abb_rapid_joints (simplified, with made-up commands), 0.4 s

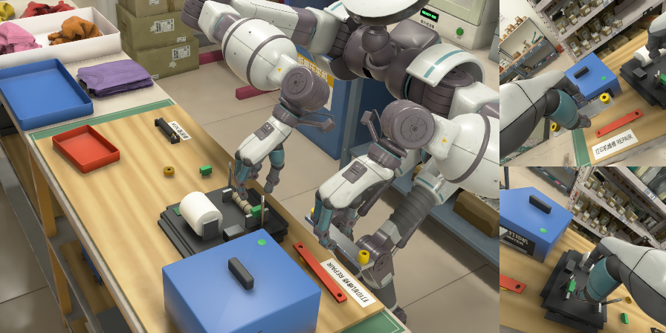R joints 146 10 -95 106 70 -91 100, 676 196 984, 4 -1 -100, 100 -7 4, 25, tips 22 27 154, 22 90 155, 9 54 92. L joints 126 84 -67 119 80 -80 35, 652 442 1034, 0 0 -100, -100 1 0, 25, tips 21 -35 156, 31 -81 157, 4 -81 157. Torso joints 275. Base. Camera 1303 1100 1815, -46 -68 -57, -84 54 3
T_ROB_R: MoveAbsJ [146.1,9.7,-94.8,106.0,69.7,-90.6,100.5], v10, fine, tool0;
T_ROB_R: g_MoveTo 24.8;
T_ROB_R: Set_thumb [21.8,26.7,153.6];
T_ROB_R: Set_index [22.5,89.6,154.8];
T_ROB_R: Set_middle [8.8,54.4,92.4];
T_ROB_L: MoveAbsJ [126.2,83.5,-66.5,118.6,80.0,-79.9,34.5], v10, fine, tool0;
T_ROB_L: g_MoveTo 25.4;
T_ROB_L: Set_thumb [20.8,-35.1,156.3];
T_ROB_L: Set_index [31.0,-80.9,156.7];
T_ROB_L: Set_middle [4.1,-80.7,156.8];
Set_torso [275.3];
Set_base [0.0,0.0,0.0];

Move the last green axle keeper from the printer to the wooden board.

T_ROB_R: MoveAbsJ [145.3,9.7,-95.2,106.4,68.6,-90.2,101.2], v30, fine, tool0;
T_ROB_R: g_MoveTo 24.5;
T_ROB_R: Set_thumb [21.9,26.8,153.6];
T_ROB_R: Set_index [22.4,89.1,154.8];
T_ROB_R: Set_middle [8.8,54.4,91.6];
T_ROB_L: g_MoveTo 10.6;
T_ROB_L: Set_thumb [21.1,-72.9,144.1];
T_ROB_L: Set_index [30.3,-63.8,151.9];
T_ROB_L: Set_middle [5.7,-62.5,149.4];
